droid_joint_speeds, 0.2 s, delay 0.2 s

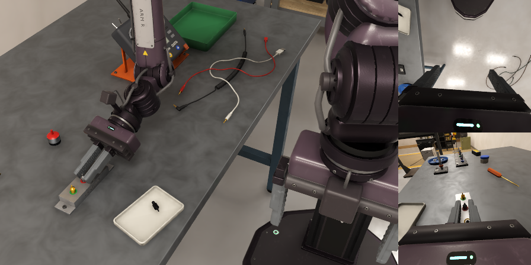R joints -13 93 -68 103 62 -15 -95, 391 -525 885, 93 -16 -34, -17 -99 0, 16. L joints 126 -4 -115 68 -79 44 158, 520 -41 1143, 0 0 -100, 0 100 0, 110. Torso joints 764. Camera 847 -52 1566, -67 -31 -68, -42 91 0

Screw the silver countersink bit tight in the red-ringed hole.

[-0.02, 0.26, -0.03, 0.22, 0.05, -0.07, 0.06, 0.82, 0.00, 0.01, 0.00, 0.01, 0.00, 0.00, 0.00, 0.00, 0.000]
